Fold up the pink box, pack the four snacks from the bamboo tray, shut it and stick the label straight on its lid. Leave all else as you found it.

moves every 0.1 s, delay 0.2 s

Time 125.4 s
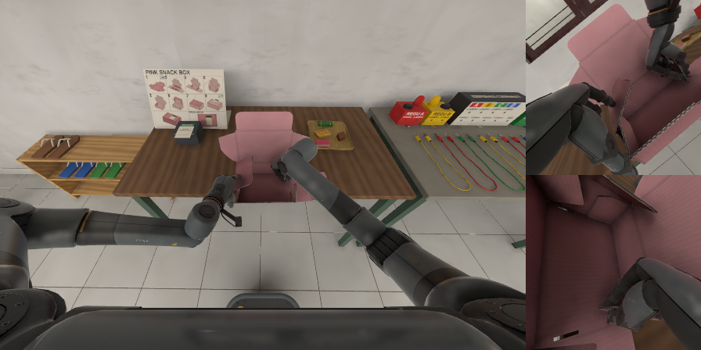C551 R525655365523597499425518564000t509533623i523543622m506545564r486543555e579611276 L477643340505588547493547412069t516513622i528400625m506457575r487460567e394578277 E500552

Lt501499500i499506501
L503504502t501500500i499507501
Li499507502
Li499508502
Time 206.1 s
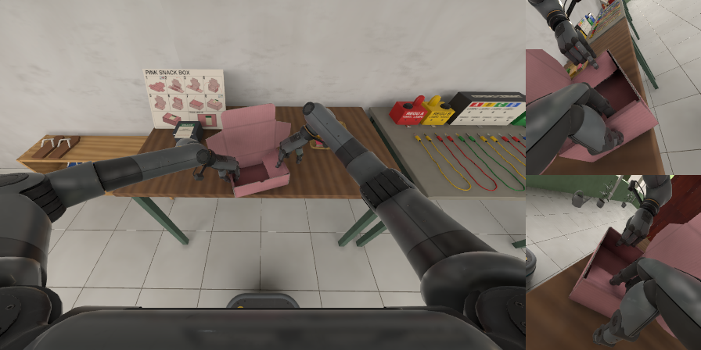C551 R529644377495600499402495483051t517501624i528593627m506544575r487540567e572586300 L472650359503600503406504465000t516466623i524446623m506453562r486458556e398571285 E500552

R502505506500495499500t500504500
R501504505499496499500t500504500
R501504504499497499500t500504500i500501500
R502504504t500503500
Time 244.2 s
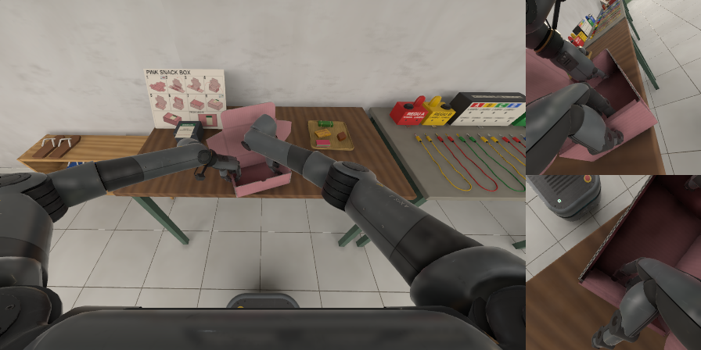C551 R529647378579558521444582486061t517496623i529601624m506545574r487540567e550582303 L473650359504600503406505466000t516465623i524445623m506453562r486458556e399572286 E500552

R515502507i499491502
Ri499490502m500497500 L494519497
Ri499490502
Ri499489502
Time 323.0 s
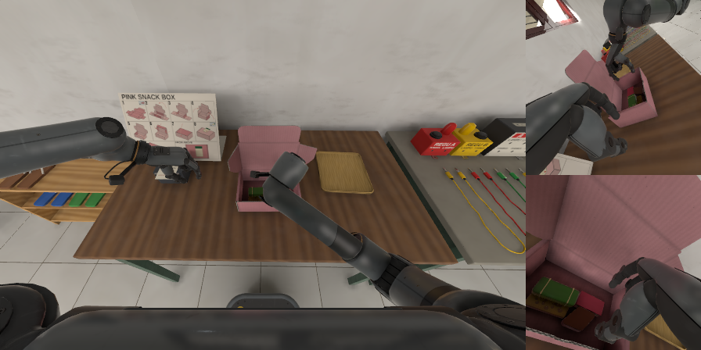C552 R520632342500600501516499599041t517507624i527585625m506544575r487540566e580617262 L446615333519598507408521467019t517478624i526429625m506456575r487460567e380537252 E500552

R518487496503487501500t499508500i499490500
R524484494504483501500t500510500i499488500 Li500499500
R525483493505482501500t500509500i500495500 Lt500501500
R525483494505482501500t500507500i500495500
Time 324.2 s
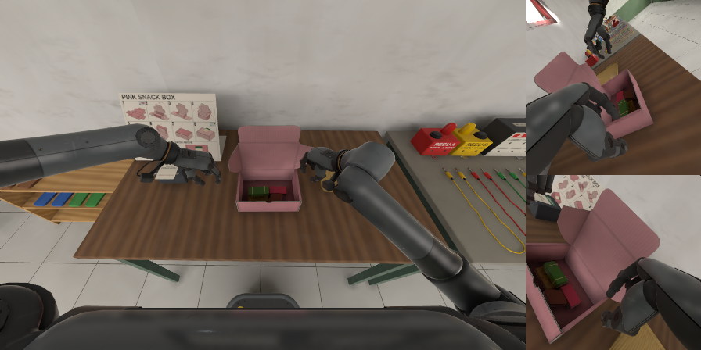C552 R543615339491598516450482585016t517524623i525569625m506544574r487540567e612603245 L465624335511599502402511483021t517480624i526428625m506456575r487460567e384546268 E500552

R504494510503482501500 L535531504499508505500e524518535
R503495510502482501500 L520534503500505503500
R503494511502481500500 L507534501
R502494510503481500500 L499530500
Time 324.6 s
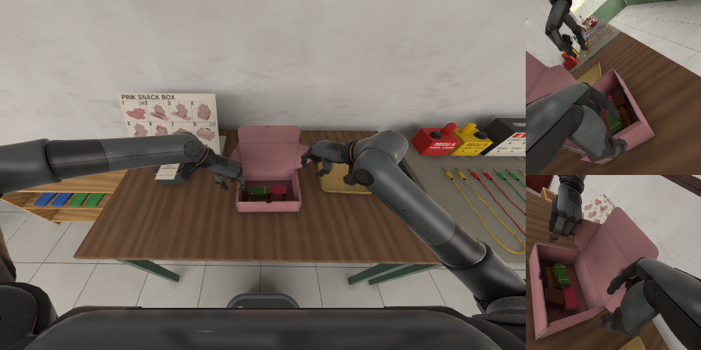C552 R544613343487598517431479570019t517522623i526571625m506544575r487540567e615599247 L479635336504600499400504495021t517479624i526428625m506456575r487460567e392552281 E500552

R502494510503482500500 L498524500
R503494511502482500500 L500514499
R503494511502481500500
R503495511503481501500
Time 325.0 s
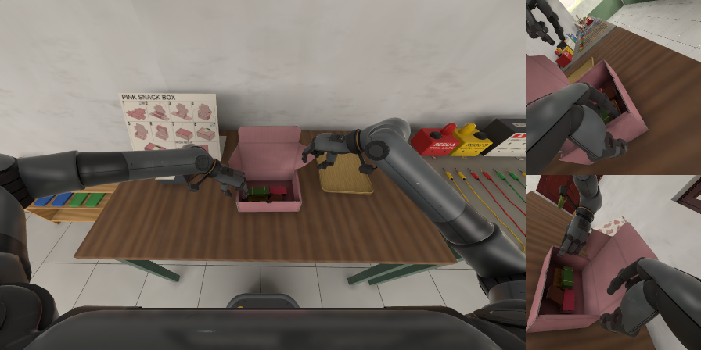C552 R546610348482597517413477544019t517522623i526571625m506544575r487540567e617593256 L479647336503600500400503496021t517480624i526428625m506456575r487460567e396560284 E500552

R503495510503482501500
R503494511502482500500
R502493511502482500500
R502494511503481500500
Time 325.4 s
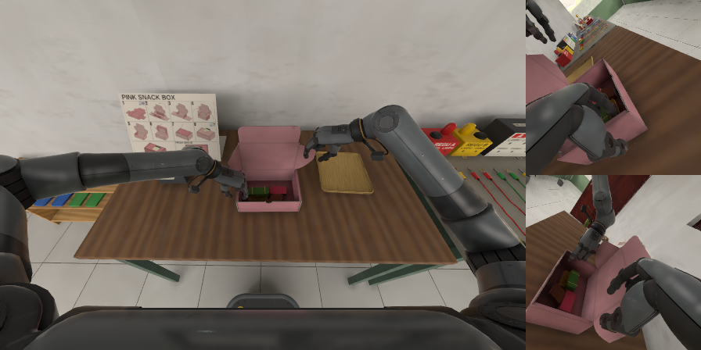C552 R546608353477596515405475518019t517522623i526571625m506544575r487540567e614591265 L479647336503600500400503496021t517480624i526428625m506456575r487460567e395560284 E500552

R503495511503481500500
R503494511503482500500
R503494511502482500500
R503494511502482499500
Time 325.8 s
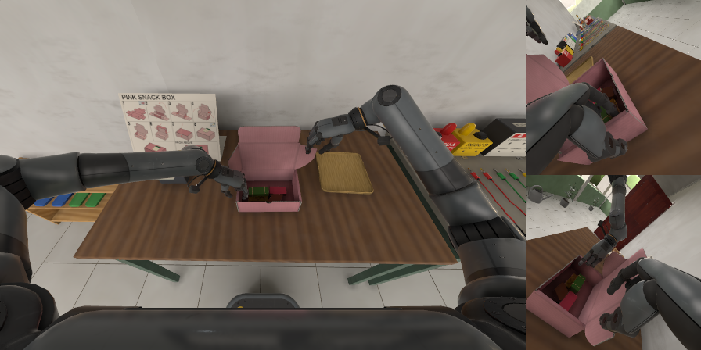C552 R547605357473596512404474490019t517522623i526571625m506544575r487540567e609588276 L479647336503600500400503496021t517480624i526428625m506456575r487460567e395560284 E500552

R502494511503482500500
R502494512503482500500
R502495510502483500500 L500500500
R502496506502489499500
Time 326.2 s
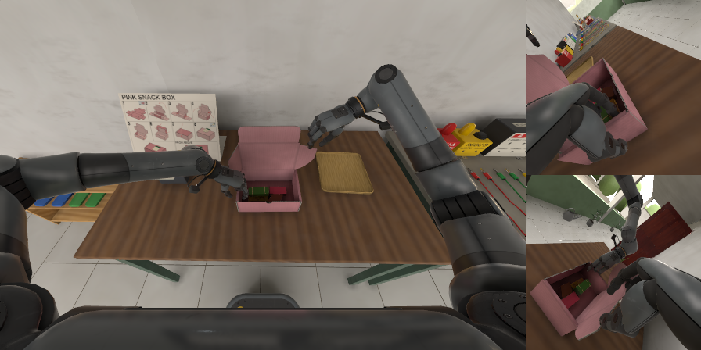C552 R548603362470595508410475463019t517522623i526571625m506544575r487540567e601582287 L479647336503600500400503496021t517480624i526428625m506456575r487460567e395560284 E500552

hold
R500499500500500500500
hold
R500500500 L500500500
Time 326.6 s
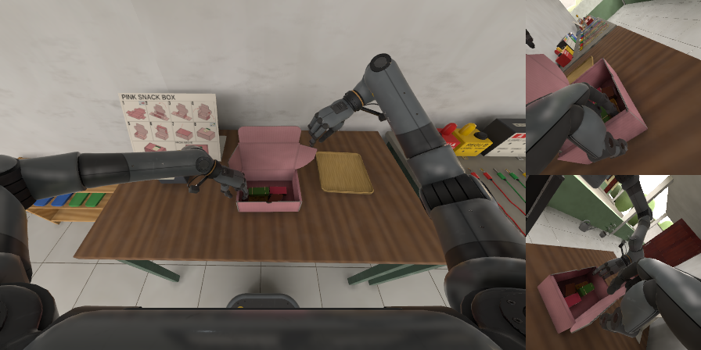C552 R549602363470595507414476454019t517522623i526571625m506544575r487540567e599580290 L479647336503600500400503496021t517480624i526428625m506456575r487460567e396560284 E500552

hold
hold
L500499499
L500498497
L499497497
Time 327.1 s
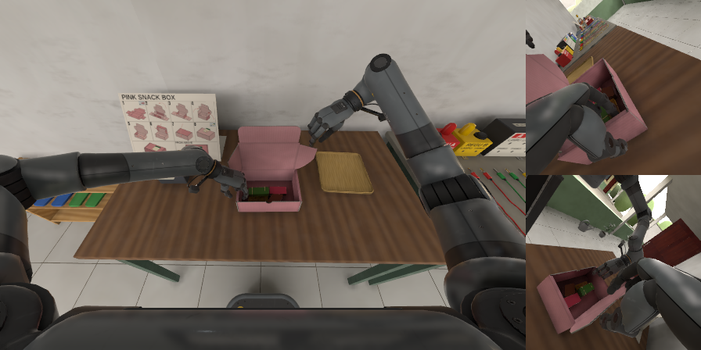C552 R548602363470595507414476454019t517522623i526571625m506544575r487540567e598580291 L479647336503600500400503496021t517480624i526428625m506456575r487460567e395560284 E500552

hold
hold
hold
Lt500495500i500504500
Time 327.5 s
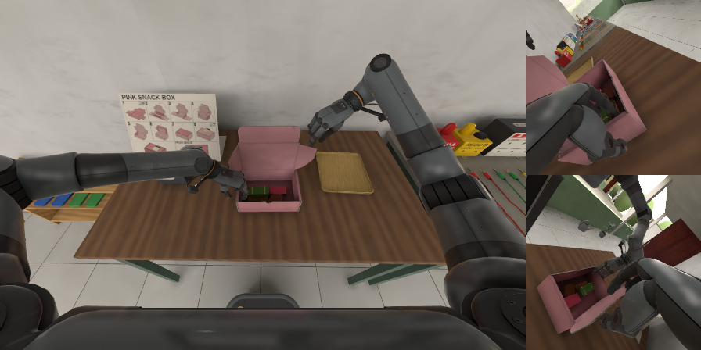C552 R549602363470595507414476454019t517522623i526571625m506544575r487540567e598580291 L479646336503600500400503496021t517480624i526428625m506456575r487460567e395559284 E500552

Lt500494500i499505500
Lt500494500
Lt500495500i499505500
Lt500496500i499505500
Lt500495500i499505500
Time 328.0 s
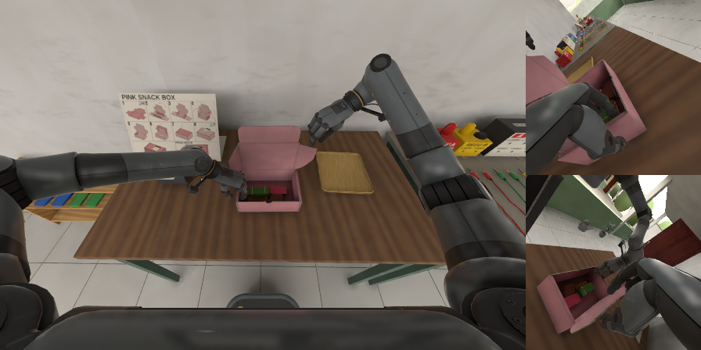C552 R548602363470595507414476454019t517522623i526571625m506544575r487540567e598580291 L479646336503600500400503496013t517474624i525433625m506456575r487460567e395559284 E500552

Lt500495500i499505500
Lt500495500i500500499
Lt500495500i500499500
Lt500495500
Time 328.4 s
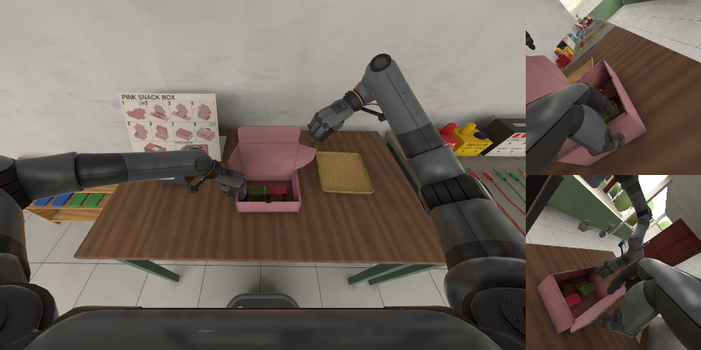C552 R548602363470595507414476454019t517522623i526571625m506544575r487540567e598580291 L479646336503600500400503496005t517468624i525438625m506456575r487460567e395559284 E500552

Lt500495500
Lt500495500
Lt500497499i500503499
Lt501493497i500508497m500500498r500500498
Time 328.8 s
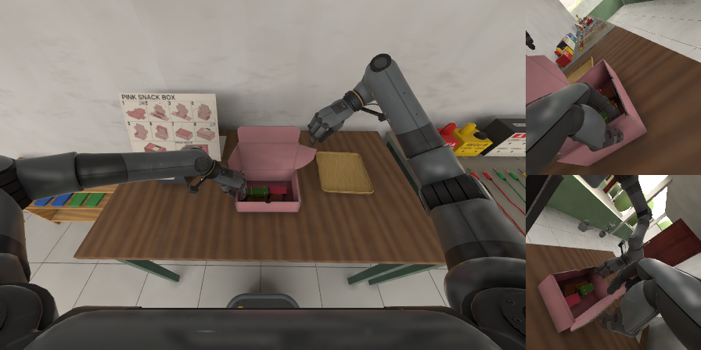C552 R549602363470595507414476454019t517522623i526571625m506544575r487540567e598580291 L479647336503600500400503496000t517463624i525437625m506456575r487460567e395559284 E500552

L501501500t501489496i499513496m500500497r500500497
L501503500t502487495i499514496m500500497r500500497
L501505499m500500497r500500497
L501508499t502487495m500500497r500500497
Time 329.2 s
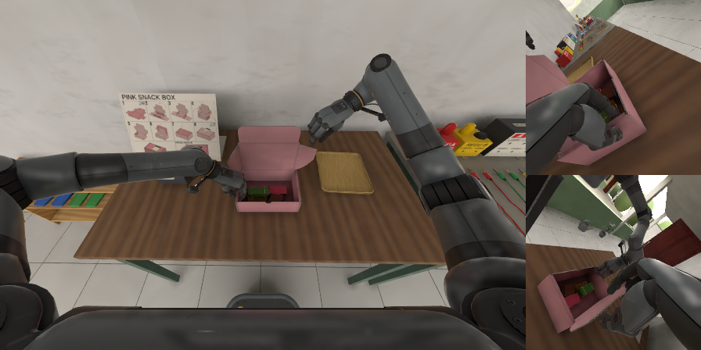C552 R548602363470595507414476454019t517522623i526571625m506544575r487540567e598580291 L479647336503600500400503495000t517461623i525440624m506456572r487460565e395560284 E500552

L501510500m500500497r500500497
L501511500i499511496m500500497r500500497
L501511499
L501511499m500500497r500499497
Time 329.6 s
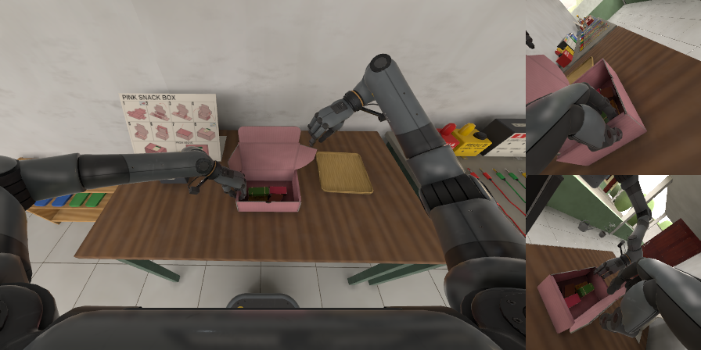C552 R549602364470595507414476454019t517522623i526571625m506544575r487540567e598580291 L480648336504600501400504495000t517461623i525441624m506456569r487460561e396561285 E500552

L501511499
L501511499m500500497
L502510499m500499498r500499499
L502511499
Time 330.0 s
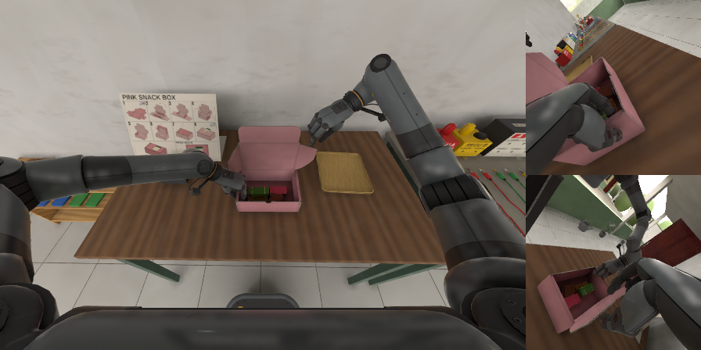C552 R549602364470595507414476454019t517522623i526571625m506544575r487540567e598580291 L480650336504600501400504495000t516461623i525441624m506456566r487459558e396561285 E500552

L502511499
L502512499
L502513499
hold
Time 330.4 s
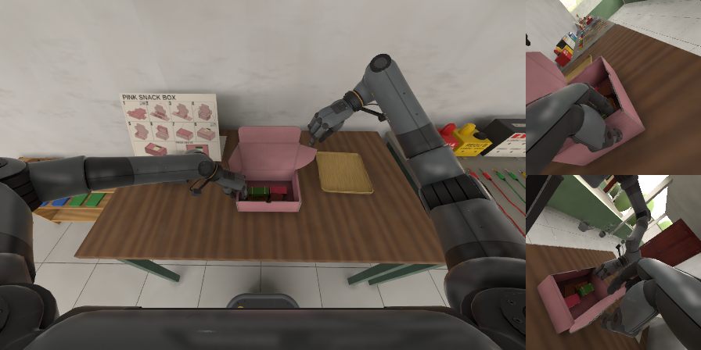C552 R549602364470595507414476454019t517522623i526571625m506544575r487540567e599580291 L480650337504600501400504495000t516462623i524442624m506455563r487458557e396562285 E500552

L501513499
L501514499
hold
L501514498
hold
L501515498
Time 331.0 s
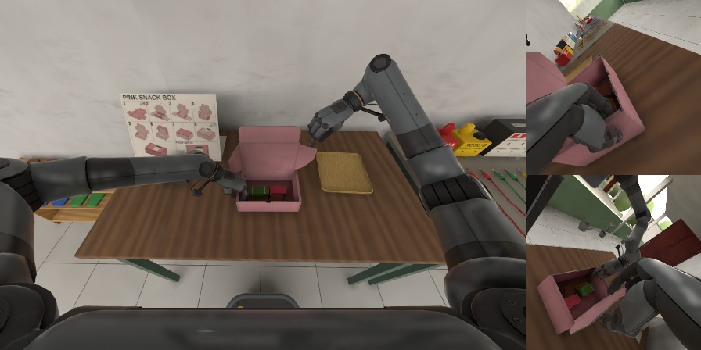C551 R549602364470595507414476454019t517522623i526571625m506544575r487540567e599580292 L481651337504600502400504495000t516464623i524443623m506455561r487458557e397562286 E500552

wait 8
Re503497500
Re509489500
Re512482499
Re512479499
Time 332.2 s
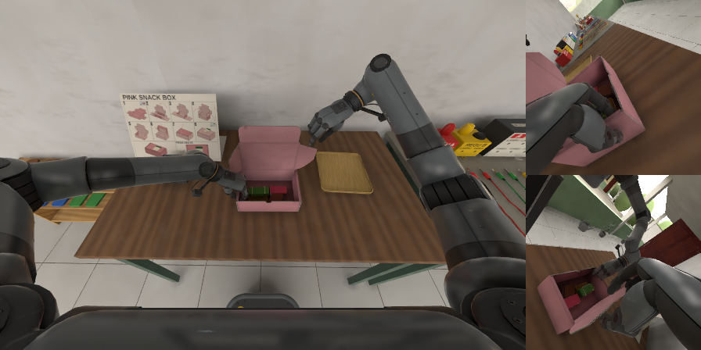C551 R549601364470595507414476454019t517522623i526571625m506544575r487540567e599579292 L481651337504600502400504495000t516464624i524444623m506455561r487458557e397562286 E500552

Re510479500
Re508482500
hold
hold
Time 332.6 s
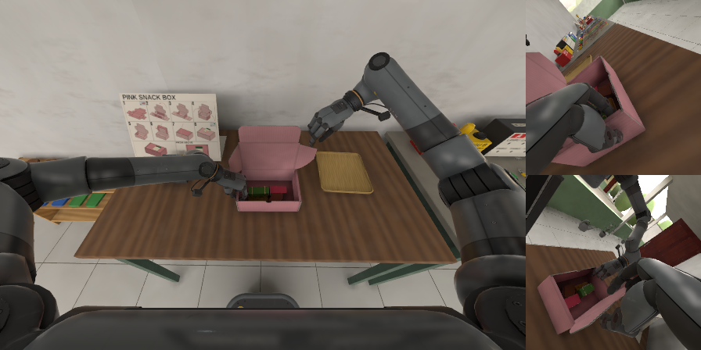C551 R548601364470595507414476454019t517522623i526571625m506544575r487540567e604569291 L481651337504600502400504495000t516464624i524444623m506455561r487458557e396562286 E500552

hold
R500513503
R499523503
R497527504
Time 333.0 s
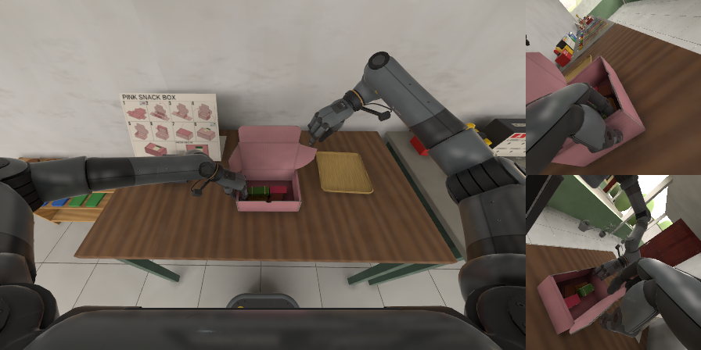C551 R548601364470595507414476454019t517522623i526571625m506544575r487540567e605569291 L481651337504600502400504495000t516464624i524444623m506455561r487458557e397562286 E500552

R496525505
R495524504500501500500
R495522503499504500500
R497515502498510501500
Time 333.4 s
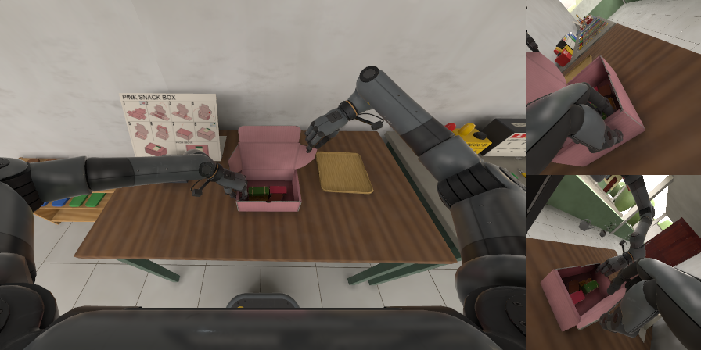C551 R547610364470595507414476454019t517522623i526571625m506544575r487540567e603572292 L481651337504600502400504495000t516464624i524444623m506455561r487458557e396562286 E500552

R500507500498516501500e518503483
R502503499498519502500
R502503498497519502500
R502503498497519502500
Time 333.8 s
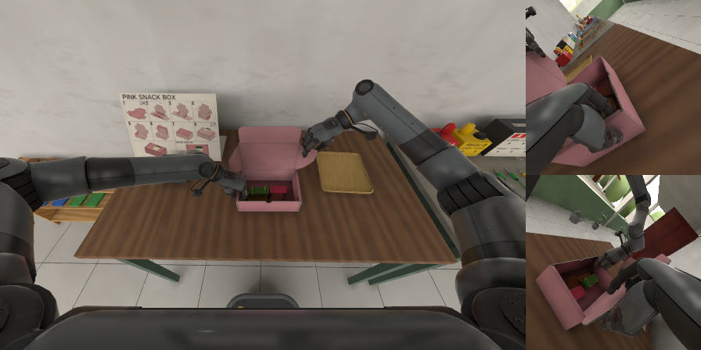C551 R546616364470595510408475470020t516521623i526571625m506544575r487540567e608575285 L481651337504600502400504495000t516464624i524444623m506455561r487458557e396562286 E500552

R501503498498519502500
R500503497498519503500
R499502496499519503500
R499503496500519502500e518491476
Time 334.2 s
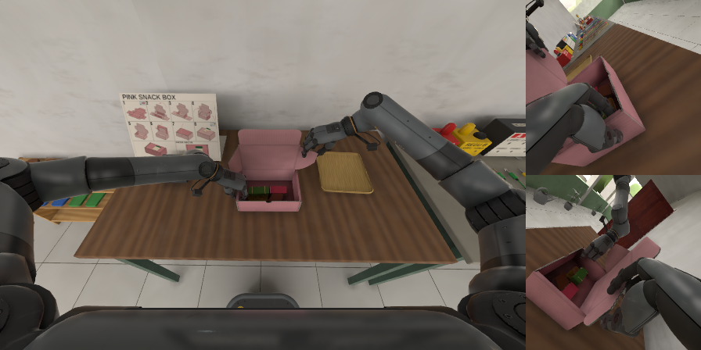C551 R546616363471594515404471498020t516521623i526571625m506544575r487540567e616576276 L481650337504600502400504495000t516464624i524444623m506455561r487458557e396562286 E500552

R498503495500519502500
R497503495501519503500t502501501
R497503495501519504500t503501501
R497504495502519504500
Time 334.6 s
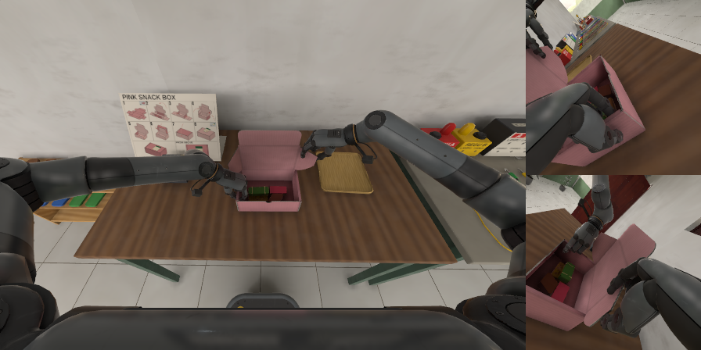C551 R546617360473594522408468521020t515521623i526571625m506544575r487540567e621573269 L481651337504600502400504495000t516464624i524444623m506455561r487458557e396562286 E500552

R496504496502519504500t503501500
R494503496502518504500e505507482
R493503496503517505500e498533478
R493503497504517504500e490554473
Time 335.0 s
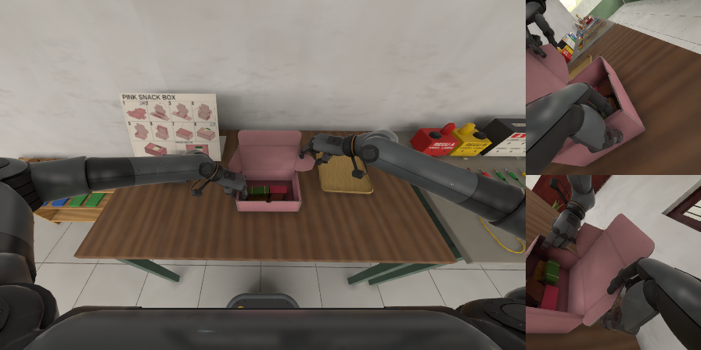C551 R545617358476592532419463545020t516522624i526571625m506544575r487540567e626568261 L481651337504600502400504495000t516464624i524444623m506455561r487458557e396562286 E500552

R494503498504519504500t502501499
R494502499503520503500
R494503500503520503500 L500515498
R494503501504520503500t502502500
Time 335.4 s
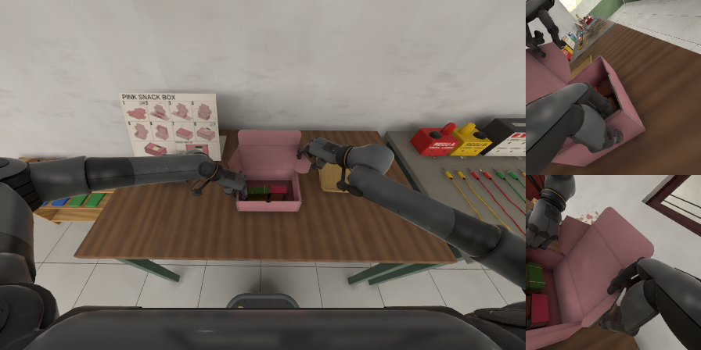C551 R541617355480588543437455563020t517521624i526571625m506544575r487540567e619593248 L480650337504600502400504495000t516464624i524444623m506455561r487458557e396562286 E500552

R494503500504520502500
R494503501503520502500t501502500
R493503501503520502500
R493504502503520501500
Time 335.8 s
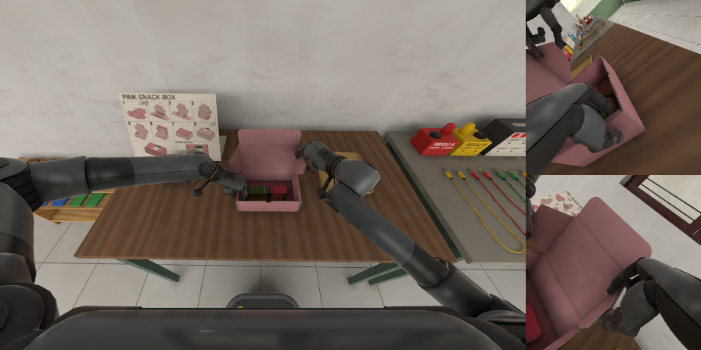C551 R539617354488585551456449574020t518521623i526571625m506544575r487540567e607609241 L481650337504600502400504495000t516464624i524444623m506455561r487458557e396562286 E500552

R492504502503520501500
R492504503502520501500
R492505504501520501500
R491505504500520501500t500501500e462509504
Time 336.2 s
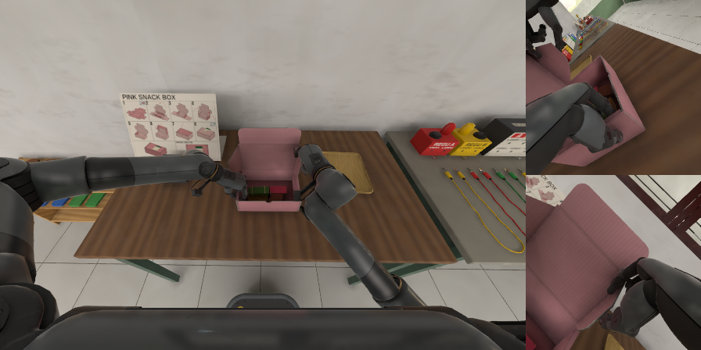C551 R536617353502582558483443581019t517522623i526571625m506544575r487540567e581624235 L481650337504600502400504495000t516464624i524444623m506455561r487458557e396562286 E500552

R491504504500520501500e476504513
R494504504500514500500t500500501e489501513
Rt501499500
Rt501499500
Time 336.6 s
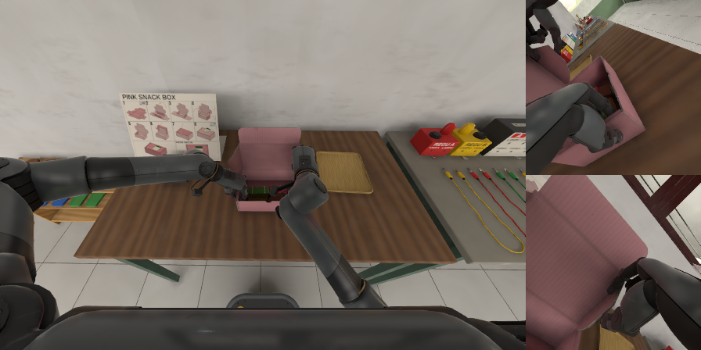C551 R533617353517581557506442581018t517523623i526571625m506544575r487540567e570626238 L481651337504600502400504495000t516464624i524444623m506455561r487458557e397562286 E500552

hold
Rt501499500
hold
R500502504t501499500
R501504505
R501504505
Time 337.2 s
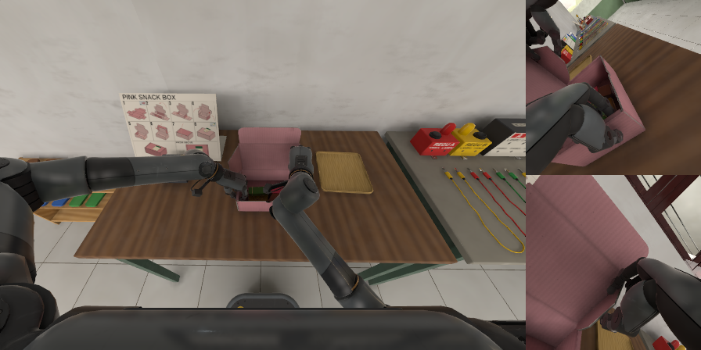C551 R533617354518581556508442581019t517522623i526571625m506544575r487540567e570626239 L481651337504600502400504495000t516464624i524444623m506455561r487458557e396562286 E500552

hold
hold
R500502503
hold
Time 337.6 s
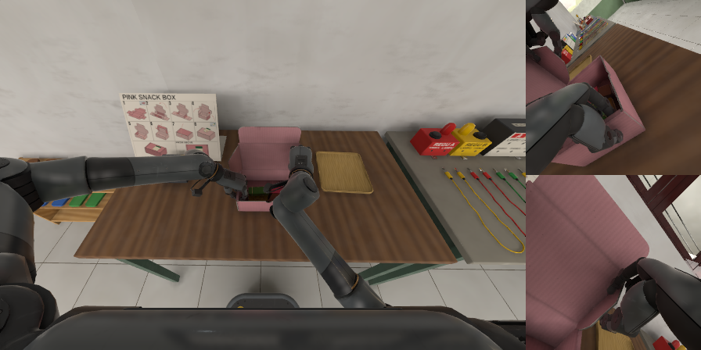C551 R533618354518581556508442581020t517521623i526571625m506544575r487540567e570626239 L481651337504600502400504495000t516464624i524444623m506455561r487458557e396562286 E500552

R498502503500504501500e499500506
R494501504500512501500t501500501e496499517
R492501505500517501500e488498525
R491500506500519502500e477498523
R494501505500513501500
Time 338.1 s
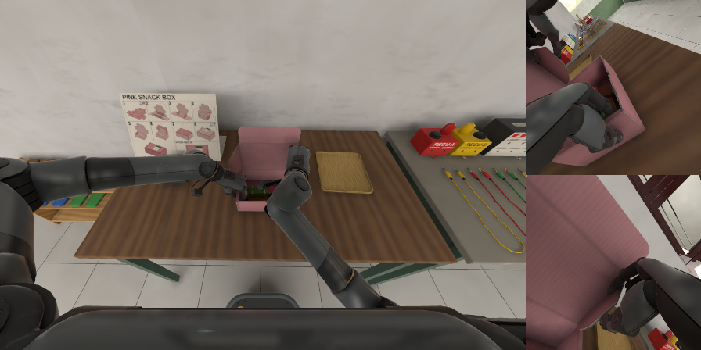C551 R532618355524581554517442580020t517521624i526571625m506544575r487540567e569626242 L480651337503600502400504495000t516464624i524444623m506455561r487458557e396562286 E500552

R501502502500497500500
R507502500500485499500
R510502499499481499500t501500499
R509502500499480498500
